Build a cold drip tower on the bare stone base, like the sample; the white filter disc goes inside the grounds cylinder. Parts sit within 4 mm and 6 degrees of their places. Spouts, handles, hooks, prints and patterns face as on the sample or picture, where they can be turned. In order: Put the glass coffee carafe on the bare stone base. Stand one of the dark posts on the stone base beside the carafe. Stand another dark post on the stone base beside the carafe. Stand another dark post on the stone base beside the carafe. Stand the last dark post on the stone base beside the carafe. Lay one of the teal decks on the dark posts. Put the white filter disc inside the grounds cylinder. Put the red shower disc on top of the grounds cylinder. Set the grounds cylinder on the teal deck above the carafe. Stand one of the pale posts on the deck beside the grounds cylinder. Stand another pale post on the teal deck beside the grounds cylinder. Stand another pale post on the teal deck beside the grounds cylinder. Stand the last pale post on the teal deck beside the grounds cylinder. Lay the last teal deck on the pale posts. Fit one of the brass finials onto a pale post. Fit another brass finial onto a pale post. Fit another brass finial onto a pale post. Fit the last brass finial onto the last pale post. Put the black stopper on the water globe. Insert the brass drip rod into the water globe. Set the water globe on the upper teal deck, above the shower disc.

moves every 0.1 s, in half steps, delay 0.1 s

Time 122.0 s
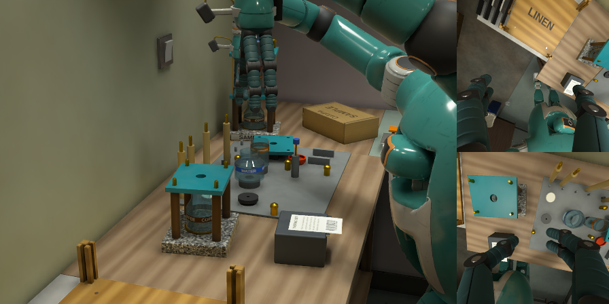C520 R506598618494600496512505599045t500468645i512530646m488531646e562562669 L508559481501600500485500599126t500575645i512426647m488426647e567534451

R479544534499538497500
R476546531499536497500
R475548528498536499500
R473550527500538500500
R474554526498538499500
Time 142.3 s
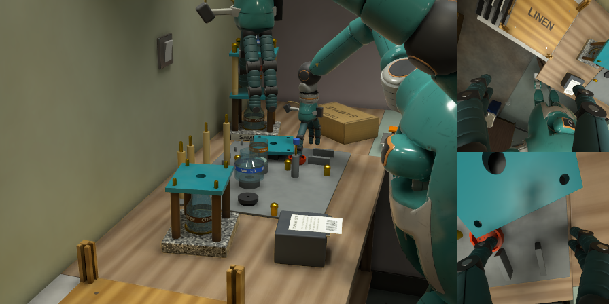C520 R563666720501600500547500588118t500432646i512567647m488567647e606561680 L508559481501600500485501599126t500575645i512426647m488426647e567534452

R512500527
R517500527
R519500526
R520500524
R519500521
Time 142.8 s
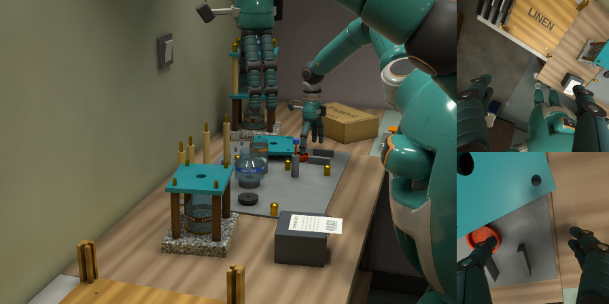C520 R567666727501600500547500588118t500432646i512567647m488567647e604563680 L508559481501600500485501599126t500575645i512426647m488426647e567534452

R517500516
R509500508
hold
hold
hold
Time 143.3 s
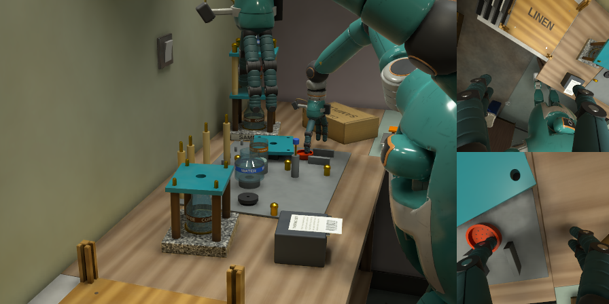C520 R571666730501600500547500588118t500432646i512567647m488567647e604563681 L508559481501600500485501599126t500575645i512426647m488426647e567534452

R498484499
R497468497t500504500i500496500m500496500
R497468497500498500500t500512500i500488500m500489500
R496476494500494500500i500488500m500489500
R495484491500490500500t500509500i500488500m500489500
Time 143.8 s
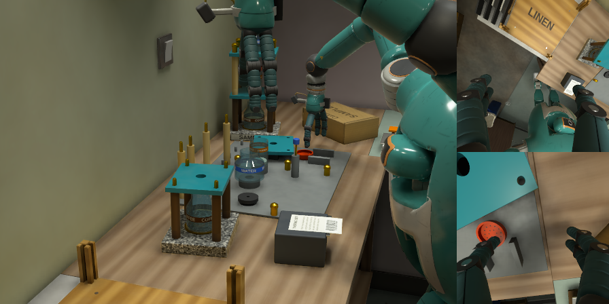C520 R570661730500600500546500589103t500439646i512559647m488560647e607561680 L508559481501600500485501599126t500575645i512426647m488426647e567534452

R492488488500488500500t500505500i500488500m500489500
R489492480500488500500t500504500i500488500m500489500
R485496474500488500500t500505500i500488500m500489500
R484498471499488502500t500507500i500495500m500489500
R483500469499488502500t500509500i500495500m500495500
